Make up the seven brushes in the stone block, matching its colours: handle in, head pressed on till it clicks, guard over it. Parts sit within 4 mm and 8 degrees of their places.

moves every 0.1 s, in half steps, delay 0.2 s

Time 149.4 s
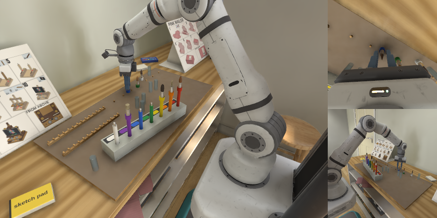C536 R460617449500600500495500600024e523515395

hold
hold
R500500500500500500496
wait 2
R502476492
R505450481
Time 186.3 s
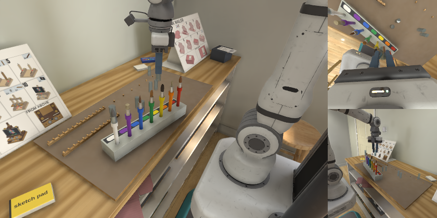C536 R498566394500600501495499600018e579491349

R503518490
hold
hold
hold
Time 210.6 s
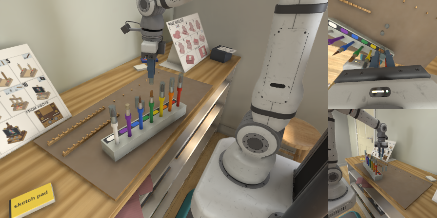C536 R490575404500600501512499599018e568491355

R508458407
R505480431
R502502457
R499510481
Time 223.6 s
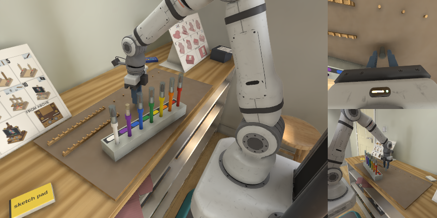C536 R475613418500600500529500596029e537500376

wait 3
R500500500500500500497
hold
hold
R501474496
R501444490500498500500
R500418471502496501500
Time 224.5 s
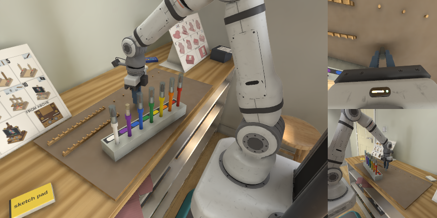C536 R475614418500600500529500596018e538499375

R501412452500492500500
R500414434500492500500
R501418423500492500500
R501426415500492500500
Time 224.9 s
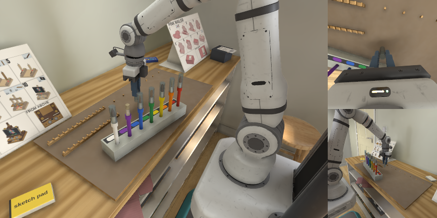C536 R475598411500600500526500597018e547495367

R500430411498492499500
R501434409498492499500
R501436407498492499500
R501436407498492499500
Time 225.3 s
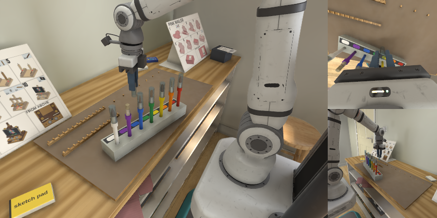C536 R475583394500600500521500598018e557492359

R501438407498494499500
R501444407500494500500
R500452413500494500500
R500476434498494499500
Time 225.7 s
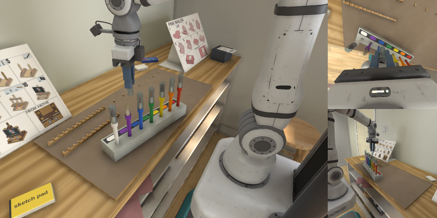C536 R475570375500600500516500599018e565491354

R499500460498496499500
R501510484
hold
hold
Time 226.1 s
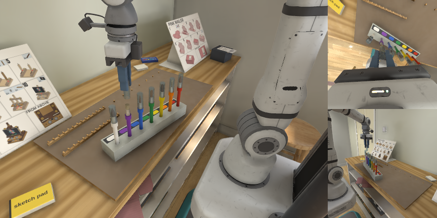C536 R475567364500600500513500599018e566491353

hold
R500508500
R500518500
R500528500
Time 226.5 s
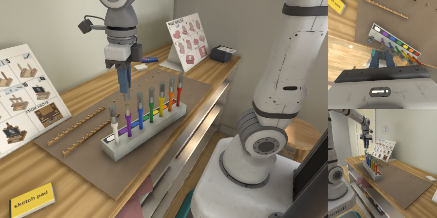C536 R475567363500600500513500599018e566491353

R500532500
R500534500
R500534500
R500536500
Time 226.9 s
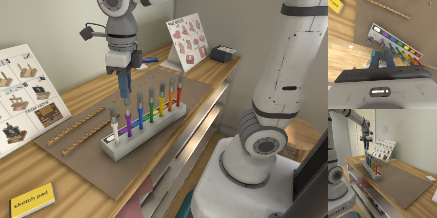C536 R475572363500600500513500599018e565491353

R500536500
R500528500
R500520500
hold
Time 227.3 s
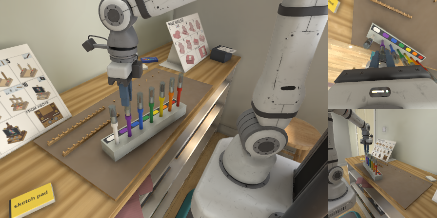C536 R475579363500600500513500599018e563491354

hold
R500504500500500500511
R500502500
hold
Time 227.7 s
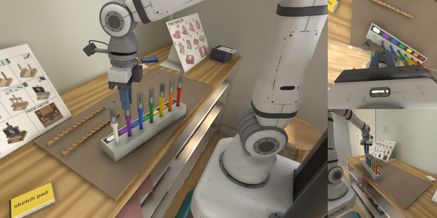C536 R475581363500600500513500599018e563491354

hold
hold
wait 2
R500476500
R500454500
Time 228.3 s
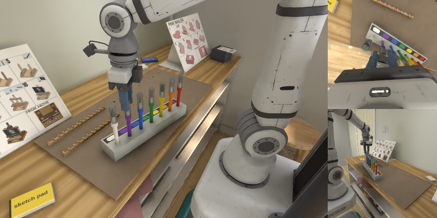C536 R475581363500600500513500599029e563491354

R501436502500502500500
R503436505500504500500
R503438511500510500500
R503442518500516500500
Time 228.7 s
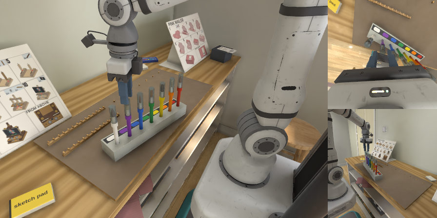C536 R475572364500600500513500599029e566491353

R505454520500518500500
R505470520500516500500
R503486513501510498500
R500494506501506498500
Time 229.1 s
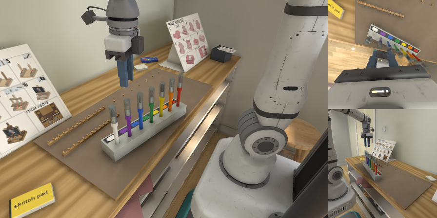C536 R476561367500600500523500597029e568490353

R499498502
hold
hold
hold
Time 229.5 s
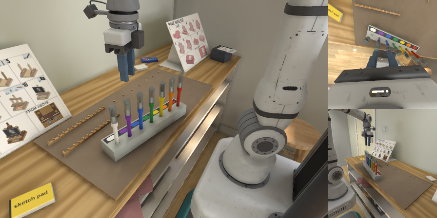C536 R476560368500600500527500596029e568490353

hold
hold
hold
hold
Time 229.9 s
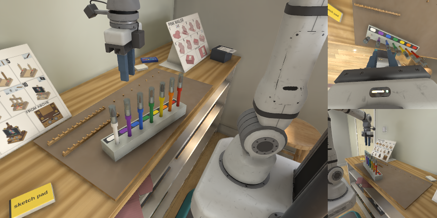C536 R476560368500600500527500596029e568490353

hold
hold
hold
hold
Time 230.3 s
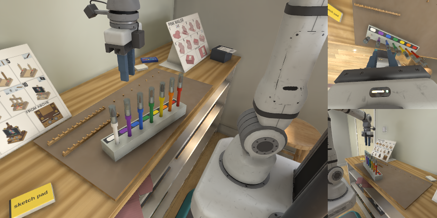C536 R476560368500600500527500596029e568490353

done
